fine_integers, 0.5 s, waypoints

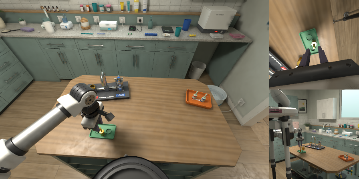R 529 141 950, 1 -1 -100, -98 22 -2, 27. Base. Head -4 46. Camera 251 -6 1469, 70 -5 -72, -8 -100 0
52890,14122,95006,-19553,24497,-212,2698,0,0,0,-783,7979

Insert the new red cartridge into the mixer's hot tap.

52965,13967,90590,-19559,24491,-206,2698,2,1,0,-785,7977
